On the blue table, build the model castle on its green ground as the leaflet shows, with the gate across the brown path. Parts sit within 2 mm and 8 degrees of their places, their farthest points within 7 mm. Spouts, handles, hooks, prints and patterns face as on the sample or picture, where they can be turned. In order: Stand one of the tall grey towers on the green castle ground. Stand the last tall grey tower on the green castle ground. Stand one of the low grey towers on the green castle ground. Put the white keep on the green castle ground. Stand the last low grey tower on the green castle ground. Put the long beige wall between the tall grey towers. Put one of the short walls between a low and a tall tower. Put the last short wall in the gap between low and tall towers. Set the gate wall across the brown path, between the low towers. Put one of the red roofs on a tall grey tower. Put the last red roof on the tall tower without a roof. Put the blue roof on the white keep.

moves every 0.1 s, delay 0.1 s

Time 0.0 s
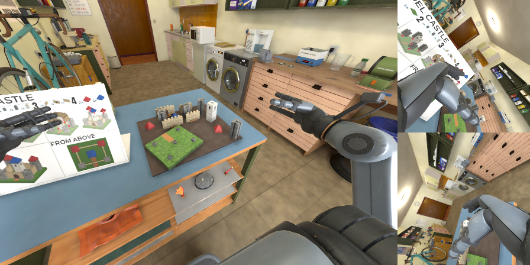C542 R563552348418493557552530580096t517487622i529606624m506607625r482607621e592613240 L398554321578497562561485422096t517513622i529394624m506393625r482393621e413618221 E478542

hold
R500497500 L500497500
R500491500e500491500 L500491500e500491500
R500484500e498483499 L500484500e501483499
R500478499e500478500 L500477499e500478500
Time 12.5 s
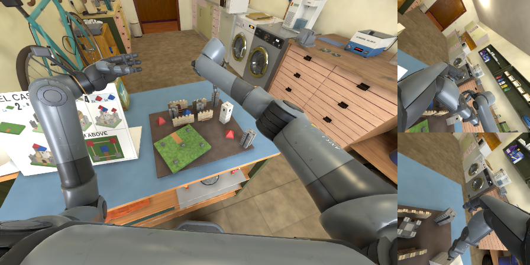C552 R525601411518598496523500597096t517488622i529604624m506605625r487540567e554564309 L448550359598497522521485404096t517513622i529394623m506393625r482393621e418615263 E503552

R500530500500494500500t500514502i499486501m500488500
R500526500500495500500t500511500i499487500m500488500
R500519500501496500500t500509499i499488500m500488500
R500510499t500509499i500496500m500494500
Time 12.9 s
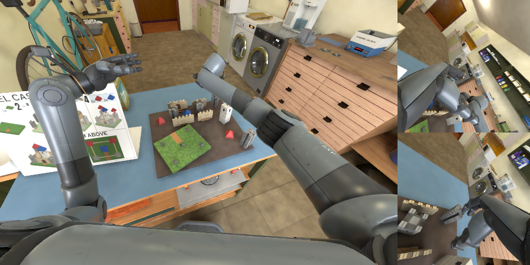C552 R525612411518598498515499599069t517503624i527587625m506590625r487540567e556570308 L448550359598497522521485404096t517513622i529394623m506393625r482393621e418615263 E503552

R500503499500499501500t500505500i500496500m500495500
Rt500504500
R500500500500500500500t500510500i499493500m500494500r500500498
R500498500t500502500i500499500m500499500r500501500
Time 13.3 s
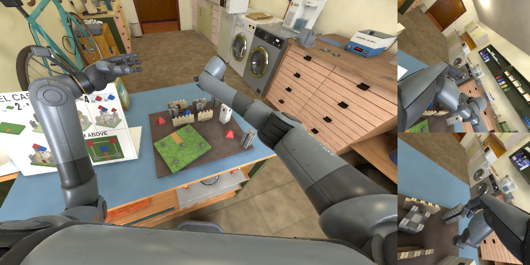C552 R525613411517598498515499599057t517511624i527583625m506584625r487540566e556571308 L448550359598497522521485404096t517513622i529394623m506393625r482393621e418615263 E503552

R501493501501501505500t500499500m500499500r500500501
R503488502503503510500r500500501
R505488505504504513500
R507490510504505515500
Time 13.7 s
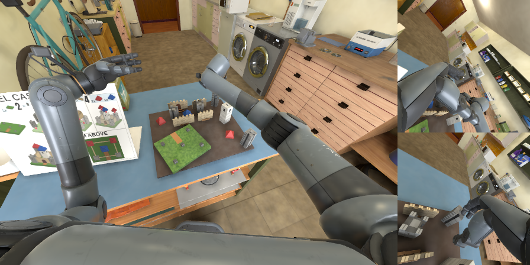C552 R525609413505600502518498598057t517510624i527583625m506584625r487540567e561571307 L448550359598497522521485404096t517513622i529394623m506393625r482393621e418615263 E503552

R508494514504505515500
R509497517504505515500
R508500517504505515500
R507502516504505515500
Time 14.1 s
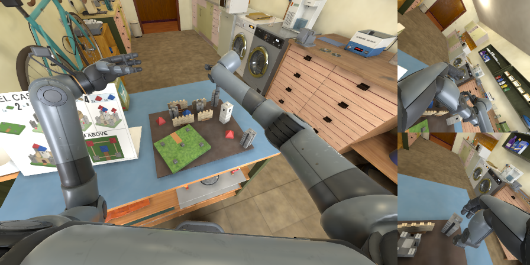C552 R528608420482598507526498596057t517510624i527583625m506584625r487540567e562571307 L448550359598497522521485404096t517513622i529394623m506393625r482393621e418615263 E503552

R506504512505505516500
R505506509505505515500
R504509506504504513500
R501509503503503511500e507508496
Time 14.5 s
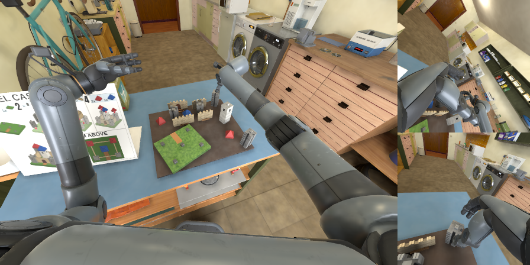C552 R529610425461591515533499594057t517510624i527583625m506584625r487540567e563574306 L448550359598497522521485404096t517513622i529394623m506393625r482393621e418615263 E503552

R500506501502502507500
hold
hold
hold
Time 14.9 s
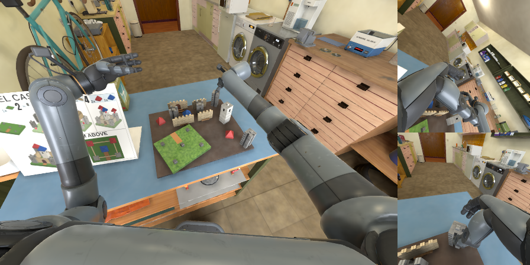C552 R529612425456588517535499594057t517510624i527583625m506584625r487540567e565576305 L448550359598497522521485404096t517513622i529394623m506393625r482393621e418615263 E503552

R497510500
R495519501500500499500t500503500i500497500m500497500
R495522502t500504500i500498500m500498500
R496519502t500511499i500495499m500495499r500500498
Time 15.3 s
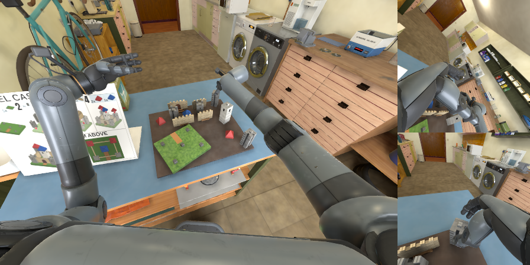C552 R528618425457589517535499594053t517512624i527581625m506582625r487540567e561576305 L448550359598497522521485404096t517513622i529394623m506393625r482393621e418615263 E503552

R497514500t500504500i500496500m500496500r500499500
R498509500t500504500i500495500m500495500r500500501
R500505500t500503500i500495500m500496500r500500501
Ri500495500m500495500
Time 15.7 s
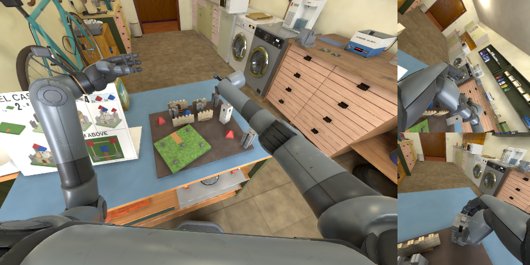C552 R527623426457588517535499594042t517518623i526576624m506577624r487540567e558576306 L448550359598497522521485404096t517513622i529394623m506393625r482393621e418615263 E503552

R500501500t500503500i500496500m500495500
Rt500503500i500496500m500495500
Rt500499500i500501500m500495500
Rt500506499i500498499m500498499
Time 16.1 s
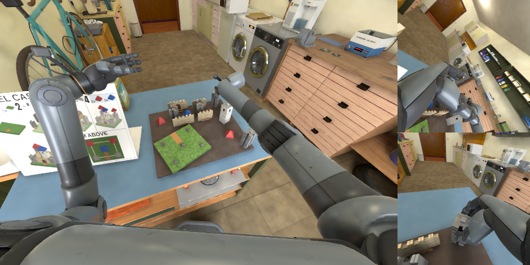C552 R527623426457589517535499594037t517519623i526573625m506572625r487540567e558576306 L448550359598497522521485404096t517513622i529394623m506393625r482393621e418615263 E503552

Rt501515497i500494499m500495498r500500497
Rt502524494i499489498m500492497
R500498500m500490497r500500497
R500492500500496500500t502522495i499488498m500489497r500500497
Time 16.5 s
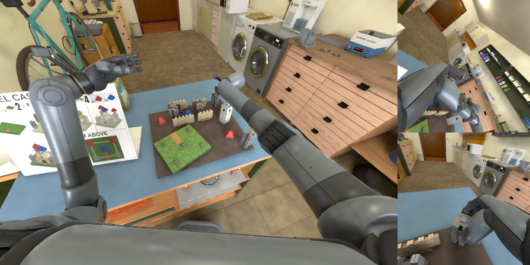C552 R526623426457589517535499594034t517522623i526572624m506572624r487540564e558576306 L448550359598497522521485404096t517513622i529394623m506393625r482393621e418615263 E503552

R500485500500492500500m500488497r500500497
R499478498500487500500r500500497
R498474495500483500500r500500497
R494472489500481500500
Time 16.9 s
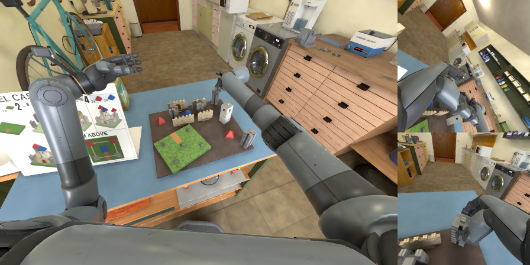C552 R526615424455589509517499599033t517521623i526572625m506571625r487540560e561572307 L448550359598497522521485404096t517513622i529394623m506393625r482393621e418615263 E503552

R491472483500481500500m500489496r500501497
R489476477499481501500
R487479474499481501500
R485483472500481500500t502523494r500501499e517502496
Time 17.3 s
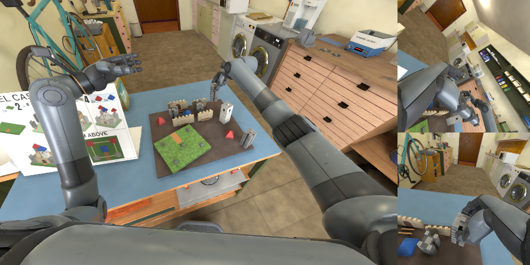C552 R521604415454589495488499599033t517521623i526571625m506571624r487541558e569573306 L448550359598497522521485403096t517513622i529394623m506393625r482393621e418615263 E503552

R484487471500482500500
R484489470499482500500
R484491469499481500500
R483493469499481500500
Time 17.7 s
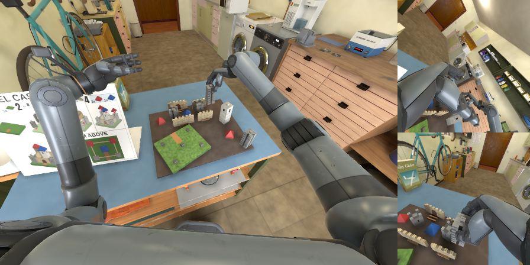C552 R514599401458589483461499592033t517521623i526571625m506571624r487542557e574575304 L448550359598497522521485403096t517513622i529394623m506393625r482393621e418615263 E503552

R483495469499481500500
R483496468499481501500
R483496468499481501500
R482497468499481500500
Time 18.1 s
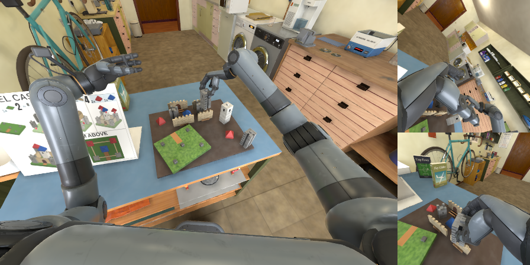C552 R507597387464589472437499577033t517521623i526571625m506571624r487542557e575577303 L448550359598497522521485404096t517513622i529394623m506393625r482393621e418615263 E503552

R482499468499481500500
R482500468499481500500
R482499469499481500500
R482499468499482500500
